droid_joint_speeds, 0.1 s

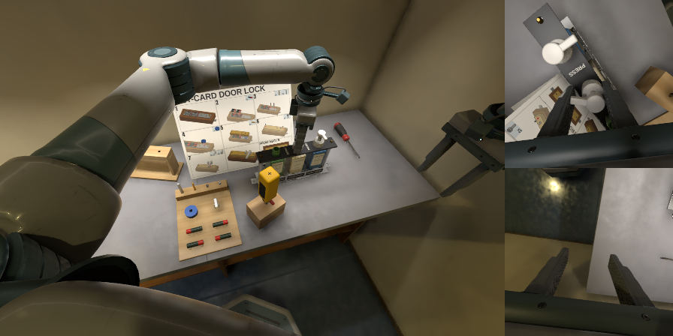R joints 90 55 -86 110 -89 94 -69, 569 -320 219, 0 0 -100, 84 55 0, 68. L joints 86 17 -89 85 87 -89 164, 650 36 156, -2 0 -100, -99 -12 2, 46. Torso joints 759. Base. Camera 130 22 658, 59 20 -78, 31 -95 0

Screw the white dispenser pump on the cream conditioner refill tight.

[-0.04, 0.00, -0.02, 0.01, -0.04, -0.04, 0.00, 0.47, 0.02, 0.02, -0.09, 0.04, -0.02, 0.10, -2.02, 0.81, 0.025, 0.000, 0.000, 0.00]
